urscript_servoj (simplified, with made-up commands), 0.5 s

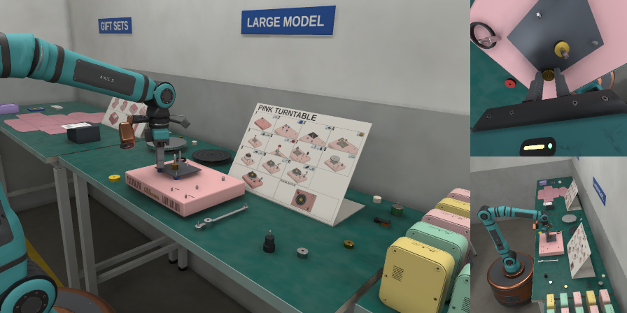R joints -48 -13 120 0 72 -150, 360 339 82, 0 0 -100, 32 -95 0, 23. Base. Camera 579 -756 460, 2 95 -30, 100 -1 3
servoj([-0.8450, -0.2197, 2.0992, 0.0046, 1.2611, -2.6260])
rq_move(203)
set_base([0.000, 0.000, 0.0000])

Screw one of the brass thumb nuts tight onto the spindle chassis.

servoj([-0.8471, -0.2198, 2.0995, 0.0030, 1.2581, -1.7008])
rq_move(255)
set_base([0.000, 0.000, 0.0001])
